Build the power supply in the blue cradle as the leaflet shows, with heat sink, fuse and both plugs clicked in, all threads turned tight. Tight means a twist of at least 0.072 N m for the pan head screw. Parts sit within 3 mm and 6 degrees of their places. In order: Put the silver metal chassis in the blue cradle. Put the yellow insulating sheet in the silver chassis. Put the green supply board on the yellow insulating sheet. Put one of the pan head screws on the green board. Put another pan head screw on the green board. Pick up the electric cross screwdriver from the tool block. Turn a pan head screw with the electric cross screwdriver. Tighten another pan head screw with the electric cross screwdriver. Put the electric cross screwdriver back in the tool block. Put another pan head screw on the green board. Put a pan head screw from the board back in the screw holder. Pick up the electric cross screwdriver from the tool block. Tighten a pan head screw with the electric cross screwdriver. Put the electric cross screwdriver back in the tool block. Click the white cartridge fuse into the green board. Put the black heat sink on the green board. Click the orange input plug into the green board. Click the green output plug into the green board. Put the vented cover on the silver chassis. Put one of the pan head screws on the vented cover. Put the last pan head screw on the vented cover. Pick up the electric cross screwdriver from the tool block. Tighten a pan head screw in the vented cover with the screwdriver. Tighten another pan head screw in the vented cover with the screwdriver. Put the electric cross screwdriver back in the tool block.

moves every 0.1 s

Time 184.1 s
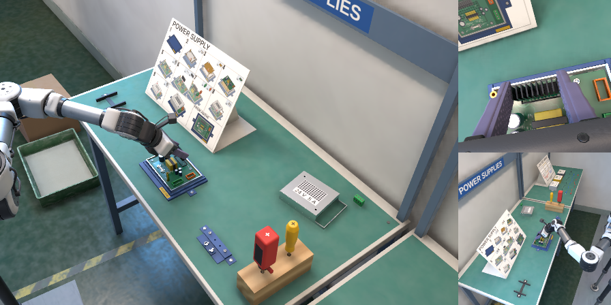C544 R464760515553576537557501418049e345709512

hold
hold
R501502500
R500504499
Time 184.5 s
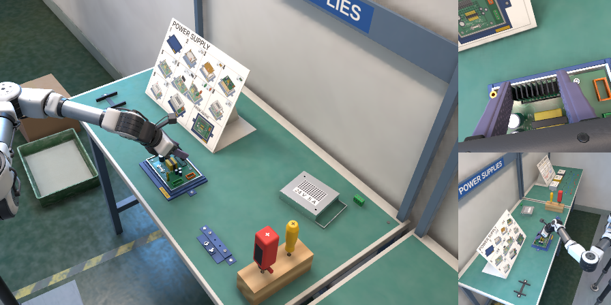C544 R464760515553577537556501417049e345709512

R500506499
R500506500
R500506500
R500506500
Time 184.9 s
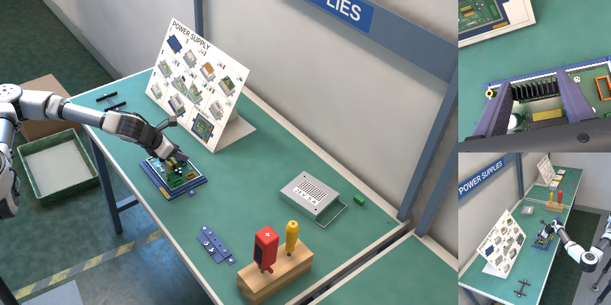C544 R464763515553577537556501417049e345711512

R500505500
R500505500
R500505500
R500505500
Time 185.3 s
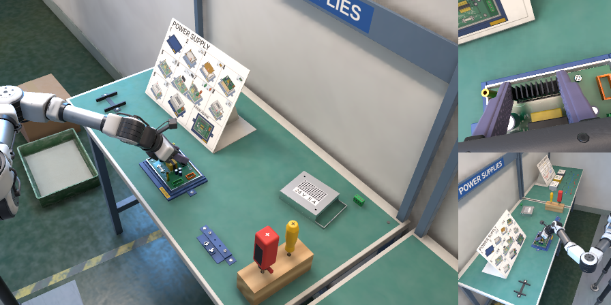C544 R464765515553576537556501417049e345712512

R500506500
R500506500
R500508500500500500500
R500510500
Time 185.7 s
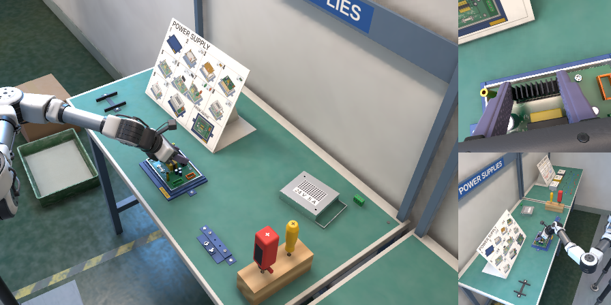C544 R464765515554575538556501417049e345714512

R500511500
hold
hold
R500508501
R500506500
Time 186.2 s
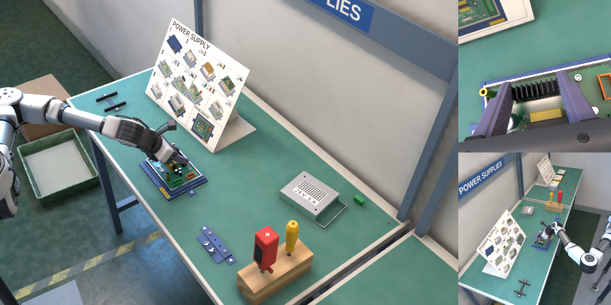C544 R464765515554575537556501417049e344714512

R500504500
R500502500
R500500500
R500499500
hold
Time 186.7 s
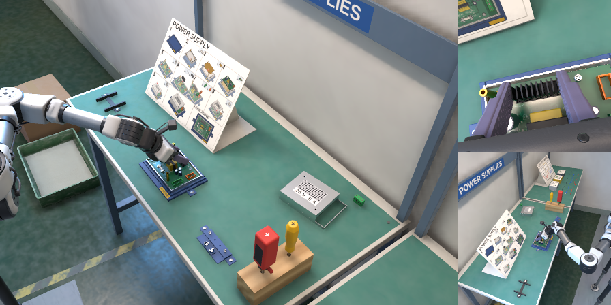C544 R464765515554576537556501417049e344714512

hold
R500499500500500500510
R500499500500500500507
hold
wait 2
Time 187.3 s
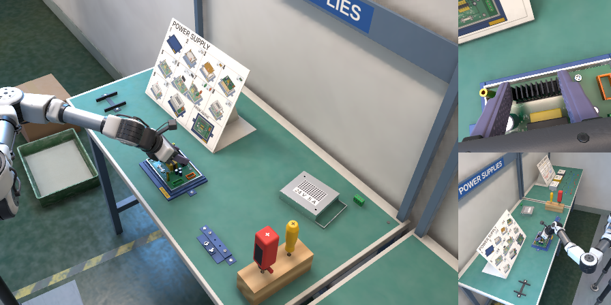C544 R464765515554576537556501417056e345713512

hold
R500495500
R500485500
R500474501
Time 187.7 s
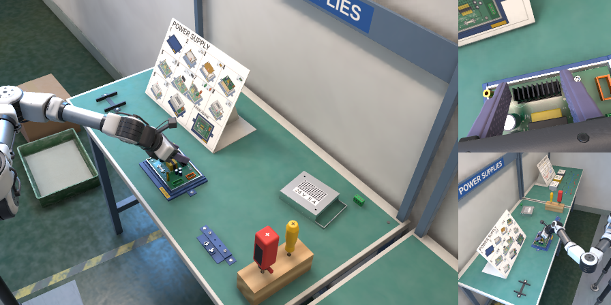C544 R464762515553576537556501417056e345712512

R499467502
R498463506500499500500e499474498
R497459511
R496456517500498500500
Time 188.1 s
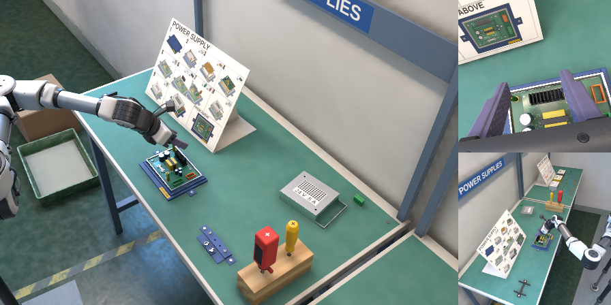C544 R464747517553576538557501418056e343702512

R495456522499497500500
R495456524500497500500
R495456525500497500500
R495456525500497500484
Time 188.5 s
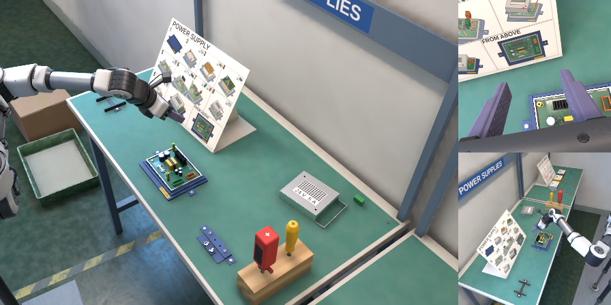C544 R461729526552576539560500420056e341694510

R494457525500497500500
R495461522
R496468518501498500500
R498479512
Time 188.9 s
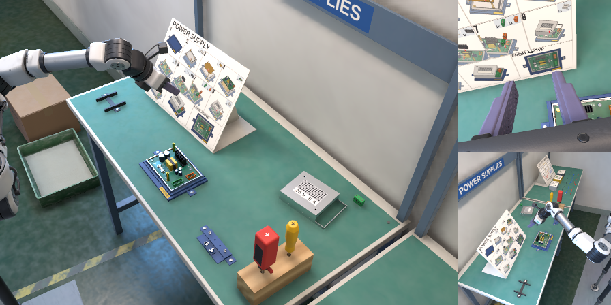C544 R459713535550576541563501422040e341687508

hold
R500498501
hold
hold
B500501500
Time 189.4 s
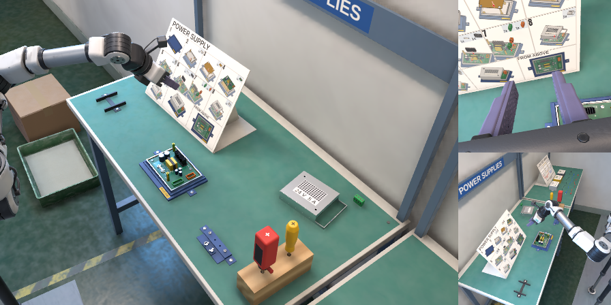C544 R459710537550576542563501423040e341686508

B502505500
B504510500
B506516500
B508521500
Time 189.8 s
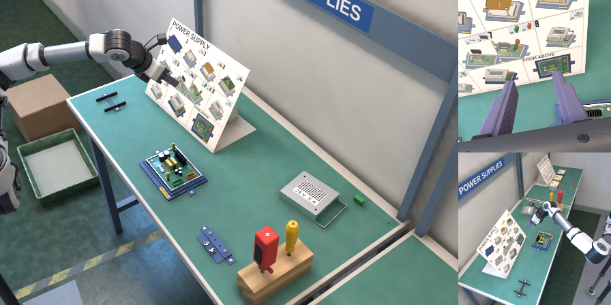C544 R458711542550576542563501423040e341686512

B510527500
B512531500
B514535500
B515538500
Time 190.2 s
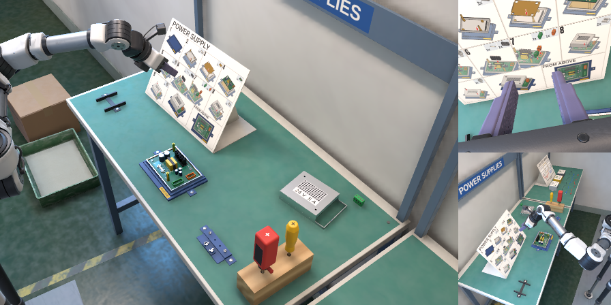C544 R456710556550576542563501423040e339686525

B516541500
B516542500
B517544500
B517545500
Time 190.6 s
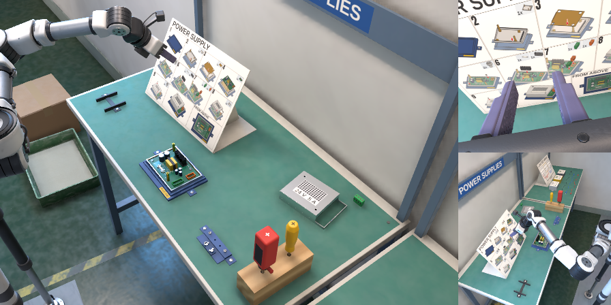C544 R454710574550576542563501423040e336686543

B518545501
B517544501
B517542500
B515540500
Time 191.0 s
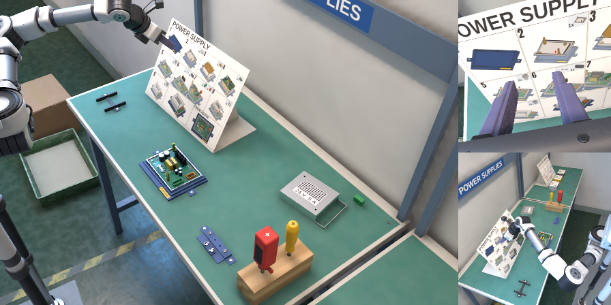C544 R451711594550576542563501423040e334686563

B514537500
B513534500
B512530500
B510525500
